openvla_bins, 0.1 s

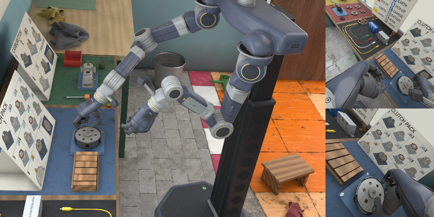R -314 80 1796, -10 80 59, -92 15 -36, 26, tips 16 19 107, 16 74 108, 6 44 72, -10 40 62, -21 39 57. L -134 56 1625, -56 22 80, 36 -81 47, 13, tips 15 -33 124, 24 -61 125, 7 -61 125, -10 -41 66, -22 -39 59. Base. Camera 1233, 10 -80 -59

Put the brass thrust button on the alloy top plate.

128 128 128 128 128 128 67 128 128 128 128 128 128 128 127 129 128 128 129 128 128 129 128 128 128 128 128 128 34 128 128 128 128 128 128 128 128 128 128 128 128 128 128 128 128 128 128
